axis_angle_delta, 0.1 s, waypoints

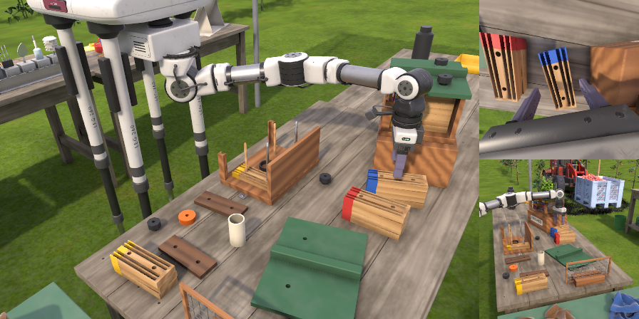R 908 128 115, 0 -1 -100, -39 92 -1, 76. Base. Camera 1127 -766 672, -55 64 -53, 77 63 -5

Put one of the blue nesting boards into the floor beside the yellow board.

position: -0.4 -0.3 -3.0; rotation: 0.87 -0.47 -0.15 0.1
base: 0.0 0.0 0.0
